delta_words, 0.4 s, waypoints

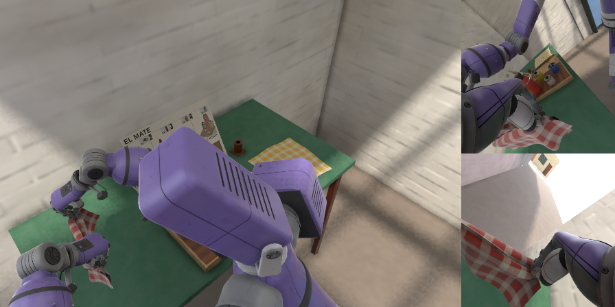R -483 884 669, -12 98 15, -91 -4 -41, 0, tips 16 40 122, 22 47 124, 4 48 126, -13 47 122. L -352 883 508, -9 98 17, -60 8 -80, 0, tips 14 -37 123, 21 -48 125, 4 -46 125, -13 -47 122. Base. Camera 1154, 0 68 73, 100 0 0

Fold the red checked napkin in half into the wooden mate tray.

R left 21 up 84 near 3 tipaway 5 cw 5 tipleft 3t504528485i497480489m502488493r500501500 L left 32 up 85 near 11 tipaway 5 tipleft 3 open 1t506468483i497522489m502510494r500500500 B500500500
